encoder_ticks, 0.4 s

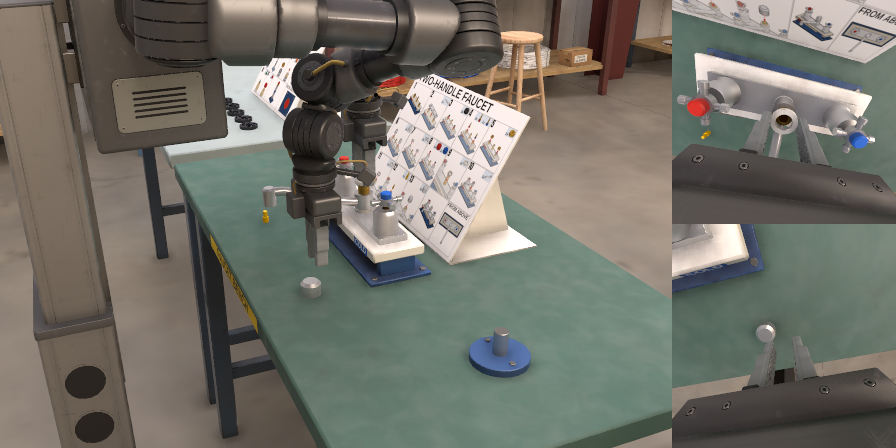R joints 85 4 -124 136 -68 -28 37, 274 -120 952, 0 0 -100, 2 -100 0, 24. L joints 94 6 -114 108 -66 -4 11, 432 60 1002, 0 0 -100, 1 -100 0, 35. Torso joints 886. Base. Camera -68 -1150 1505, 31 85 -42, 94 -35 -2
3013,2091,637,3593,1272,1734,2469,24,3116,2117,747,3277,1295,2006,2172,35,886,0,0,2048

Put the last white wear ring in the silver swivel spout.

3013,2091,638,3593,1272,1734,2469,24,3106,2117,742,3269,1299,1998,2165,0,886,0,0,2048
